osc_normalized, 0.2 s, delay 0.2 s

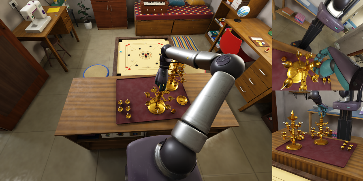R 488 -78 1064, 0 -1 -100, -95 32 0, 20, tips 14 29 124, 24 64 125, 6 65 125, -10 43 56, -22 42 51. Base. Head -6 54. Camera 16 146 1717, 58 -6 -82, -10 -100 0

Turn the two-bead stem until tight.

[0.004, -0.004, 0.002, 0.002, 0.003, -0.624, 0.89, 0.000, 0.000, 0.000, 0.000, 0.000, 0.000, 0.000, 0.000, 0.000, 0.000, 0.000, 0.000, 0.000, 0.000, 0.000, 0.000, 0.000, 0.000, 0.000, 0.000]
